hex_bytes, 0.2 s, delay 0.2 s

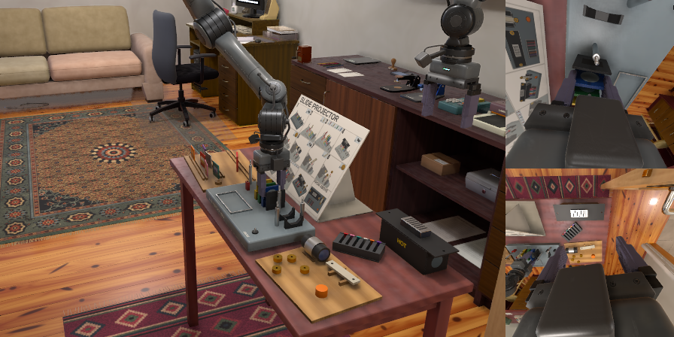R 435 332 1096, 0 100 0, 54 0 -84, 94. L 59 633 1343, 1 100 0, -92 1 -40, 49. Base. Camera 718, 0 39 92, 100 -1 0

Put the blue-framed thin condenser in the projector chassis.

8008008008008008000008058067FE7F1802802512800800800
